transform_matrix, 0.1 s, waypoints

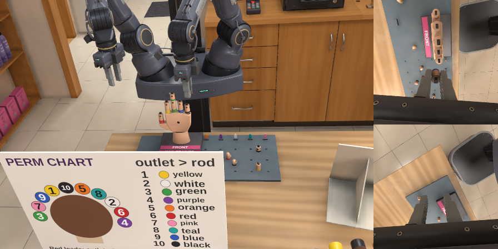R 370 -251 1092, 0 1 -100, -87 50 0, 29. L 424 6 1050, 0 1 -100, -96 27 0, 15. Camera 1580 64 1737, -81 -5 -58, 0 100 -9
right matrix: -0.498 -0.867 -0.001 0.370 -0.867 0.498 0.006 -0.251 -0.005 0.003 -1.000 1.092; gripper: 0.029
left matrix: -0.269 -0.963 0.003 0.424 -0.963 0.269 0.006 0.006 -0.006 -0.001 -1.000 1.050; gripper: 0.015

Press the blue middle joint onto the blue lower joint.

right matrix: -0.491 -0.871 -0.003 0.371 -0.871 0.491 -0.001 -0.252 0.002 0.002 -1.000 1.092
left matrix: -0.140 -0.990 -0.001 0.414 -0.990 0.140 0.007 -0.024 -0.007 0.002 -1.000 1.062; gripper: 0.000
